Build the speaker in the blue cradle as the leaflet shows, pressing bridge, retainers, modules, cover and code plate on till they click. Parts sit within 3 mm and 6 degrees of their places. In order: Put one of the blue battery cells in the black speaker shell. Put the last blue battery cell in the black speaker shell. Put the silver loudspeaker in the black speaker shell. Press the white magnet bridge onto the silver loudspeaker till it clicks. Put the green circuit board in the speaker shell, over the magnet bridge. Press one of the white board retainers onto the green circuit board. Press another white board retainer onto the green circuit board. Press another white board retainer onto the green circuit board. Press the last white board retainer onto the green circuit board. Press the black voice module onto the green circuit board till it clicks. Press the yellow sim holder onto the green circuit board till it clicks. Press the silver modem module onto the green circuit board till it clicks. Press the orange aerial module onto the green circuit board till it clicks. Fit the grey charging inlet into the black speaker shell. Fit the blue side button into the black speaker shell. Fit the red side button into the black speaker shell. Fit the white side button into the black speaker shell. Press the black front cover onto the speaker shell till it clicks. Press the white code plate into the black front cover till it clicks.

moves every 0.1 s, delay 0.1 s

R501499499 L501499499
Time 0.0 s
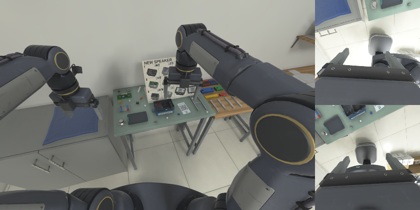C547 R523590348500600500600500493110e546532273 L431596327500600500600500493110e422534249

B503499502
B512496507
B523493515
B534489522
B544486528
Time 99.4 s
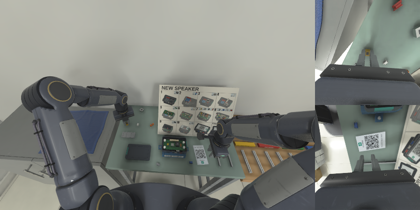C547 R566656315500600500504500600021e570533271 L450670370500600500592500538012e424559317

L502486498
L511477493500502500500
L522472486500505500500
L535475477500508500500e508484487
L547481470500511500500e512486490
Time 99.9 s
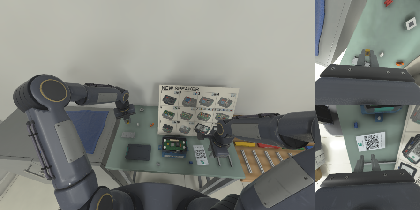C547 R566656315500600500504500600021e570533271 L455661367500600500594500535012e425554312

L551486466500513500500e517489494
L554488465500514500500
L554490465500514500500
L554491465499514500500
L552493466499513499500
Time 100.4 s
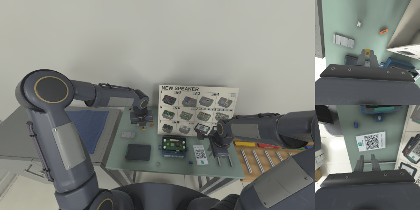C547 R566656315500600500504500600021e570533271 L482654349500600501599500512012e435548309

L549496468500511499500
L544498471500508500500
L536499476500505500500e522503506
L527501482
L518502487
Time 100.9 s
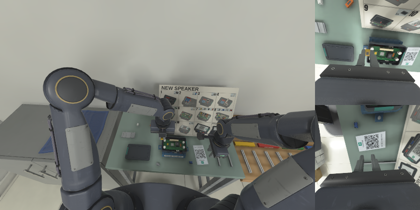C547 R566657316500600500504500600021e569533271 L507652333500600500600501494012e448547310

L511503492
R500499499 L506504495
L502503498
L500502499
hold
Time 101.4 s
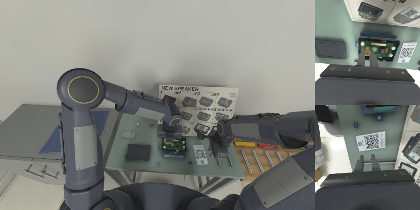C547 R566657316500600500504500600021e570533271 L513654330500600500600500493012e453548311

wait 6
L499500499
hold
hold
L499499499
hold
L499500499
L499502499500501500500
L500505499
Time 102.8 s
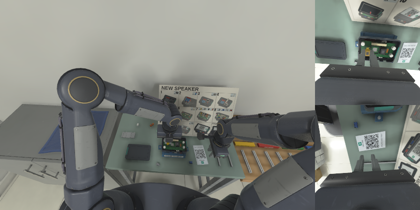C547 R566657316500600500504500600021e570533271 L513654329500600500600500493012e453548311

L500507499
L499508499
L499507499
L500505500
hold
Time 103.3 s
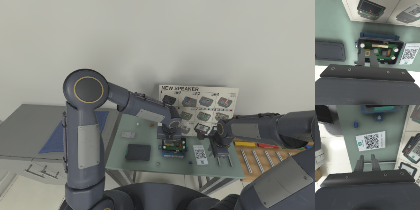C547 R566657316500600500504500600021e570533271 L513658329500600500600500492012e455550313

L499501499
L499501499
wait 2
L499504499
L499508499
L499511499
L499514499
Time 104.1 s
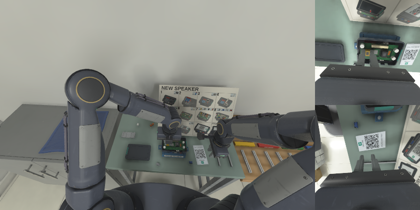C547 R566657316500600500504500600021e570533271 L513659330500600500600500492012e455550314

hold
R500500500
L499509499
L499505499
L499500499
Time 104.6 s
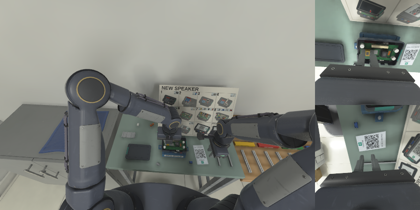C547 R566657316500600500504500600021e570533272 L514659330500600500600500492012e456550314

L499497499
L499496499
hold
hold
hold
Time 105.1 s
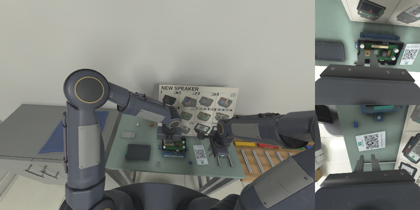C547 R566656316500600500504500600021e570533271 L513658329500600500600500492012e455549313

L500500499500500500510
L500502499500500500505
hold
hold
hold
hold
